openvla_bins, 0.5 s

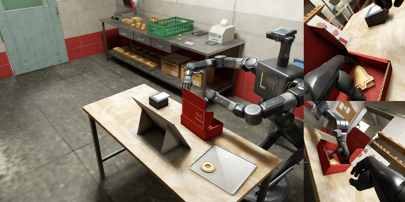R 272 -54 1879, -7 99 10, -23 8 -97, 10, tips 15 34 124, 21 59 125, 4 59 125, -12 60 121, -27 62 110. L 305 127 1764, 4 87 50, 100 -1 -6, 96, tips 15 13 123, 24 -106 124, 6 -106 126, -10 -40 66, -22 -39 60. Base. Camera 1879, -4 -86 -50

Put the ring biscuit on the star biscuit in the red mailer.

128 128 128 128 128 128 24 128 128 128 128 128 128 128 128 128 128 128 128 128 128 128 181 102 81 129 158 146 255 128 128 128 128 128 128 128 128 128 128 128 128 128 128 128 128 128 128
